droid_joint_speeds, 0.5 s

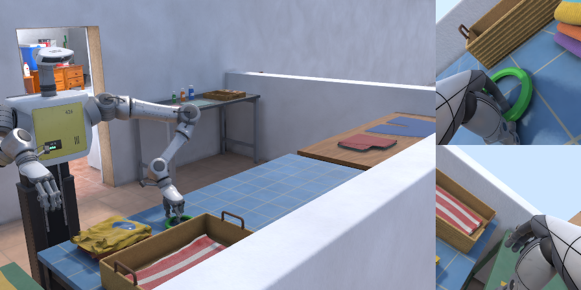R joints 118 81 -143 144 18 -54 117, 542 -257 262, 17 0 -98, 98 0 17, 69, tips 12 9 134, 25 93 135, 7 94 135, -12 94 131. L joints 53 69 -102 126 4 -60 107, 509 260 3, 0 0 -100, -100 0 0, 6, tips 17 -36 122, 19 -66 123, 7 -49 68, -11 -46 60. Torso joints 748. Base. Camera 1817 -759 810, -68 68 -28, 71 70 -3

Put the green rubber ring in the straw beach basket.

[0.00, 0.00, 0.00, 0.00, 0.00, 0.00, 0.00, 0.34, 0.000, 0.000, 0.000, 0.000, 0.000, 0.000, 0.000, 0.000, 0.000, 0.000, 0.000, 0.000, 0.04, 0.04, 0.02, 0.06, 0.05, -0.02, -0.03, 1.00, 0.000, 0.000, 0.000, 0.000, 0.000, 0.000, 0.000, 0.000, 0.000, 0.000, 0.000, 0.000, 0.000, 0.000, 0.000, 0.000]
